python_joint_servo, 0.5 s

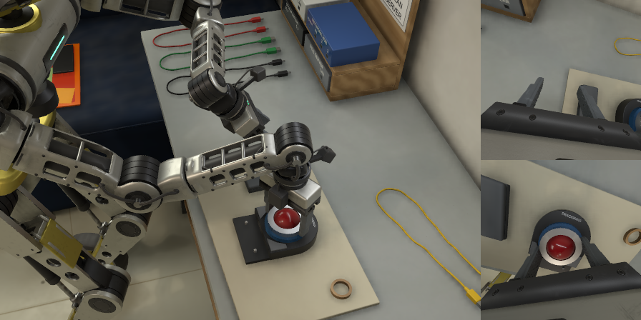R joints 58 -5 -10 55 6 -113 135, 579 -138 59, 0 0 -100, 84 -54 0, 74. L joints 72 18 -83 99 -146 103 100, 516 77 78, 57 29 -77, 45 -89 0, 66. Torso joints 360. Base. Camera 603 -904 1055, -10 67 -74, 99 16 1
right.servo_j([1.015, -0.090, -0.168, 0.958, 0.106, -1.971, 2.352])
right.gripper.move(0.074)
left.servo_j([1.250, 0.315, -1.448, 1.730, -2.555, 1.805, 1.742])
left.gripper.move(0.066)
torso.move(0.360)
base.move(0.000, 0.000, 0.000)

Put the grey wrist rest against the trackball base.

right.servo_j([1.014, -0.090, -0.164, 0.962, 0.102, -1.973, 2.366])
right.gripper.move(0.088)
